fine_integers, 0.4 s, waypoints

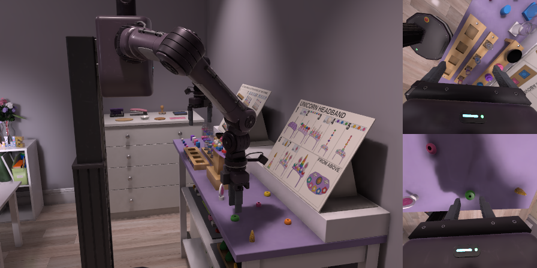R 356 -379 50, 0 0 -100, 6 -100 0, 44. L 383 304 183, 0 0 -100, 87 50 0, 110. Base. Camera 57 -1337 514, 19 95 -23, 98 -20 -1
35584,-37854,4979,31400,923,53,4366,38309,30420,18304,15675,27196,-40,11000,0,0,0

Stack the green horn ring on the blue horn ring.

35592,-37792,1431,31403,921,52,4367,38310,30423,18306,15669,27185,-54,11000,2,15,2
